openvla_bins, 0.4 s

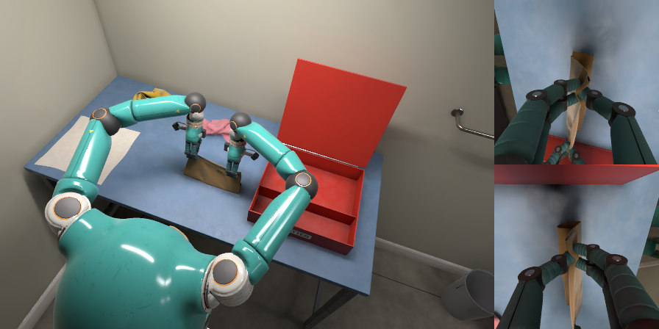R -52 34 1171, -13 73 67, -30 61 -73, 0, tips 0 -10 145, 12 3 146, -12 3 146. L -205 -36 1186, -13 73 67, 27 -62 73, 0, tips 0 10 145, 12 -3 146, -12 -3 146. Base. Camera 1053, 7 -60 -79

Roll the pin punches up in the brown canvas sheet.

133 119 145 125 127 129 0 128 128 128 128 128 128 128 128 128 134 118 150 124 129 131 0 128 128 128 128 128 128 128 128 128 128 128 128
